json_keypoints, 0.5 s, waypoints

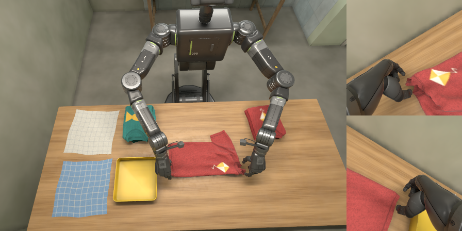R 698 -204 71, 0 17 -99, 100 0 0, 28, tips 15 17 124, 15 76 125, 6 43 74, -10 40 66, -21 39 59. L 699 191 71, 0 -17 -99, -100 0 0, 28, tips 15 -18 125, 15 -77 125, 6 -43 74, -10 -40 66, -21 -39 59. Base. Camera 848 -184 1074, -42 1 -91, 4 100 -1
{"right": {"points": [698.7, -224.1, 189.3, 674.4, -203.6, 71.1, 722.5, -203.7, 71.0], "thumb": [15.2, 16.7, 124.2], "index": [15.3, 76.3, 125.3], "middle": [6.2, 43.5, 74.4], "ring": [-9.8, 40.2, 66.2], "little": [-21.4, 38.9, 59.5]}, "left": {"points": [698.7, 211.2, 188.9, 674.8, 190.7, 70.6, 722.4, 190.7, 70.6], "thumb": [14.8, -17.5, 124.5], "index": [15.3, -77.0, 125.2], "middle": [6.0, -43.2, 74.0], "ring": [-9.6, -40.3, 66.2], "little": [-21.4, -39.5, 59.3]}, "base": [0.0, 0.0, 0.000]}

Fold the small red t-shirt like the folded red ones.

{"right": {"points": [698.1, -224.2, 196.0, 673.6, -203.7, 77.8, 721.7, -203.7, 77.7], "thumb": [15.6, 17.3, 124.2], "middle": [6.1, 43.5, 74.5], "ring": [-9.9, 40.1, 65.5], "little": [-21.1, 38.9, 59.6]}, "left": {"points": [698.0, 212.3, 195.5, 673.8, 191.7, 77.3, 721.8, 191.7, 77.3], "thumb": [15.0, -17.2, 124.5], "index": [15.3, -77.2, 125.1], "middle": [5.7, -43.6, 73.4], "ring": [-9.6, -40.3, 66.3], "little": [-21.3, -39.5, 59.3]}}
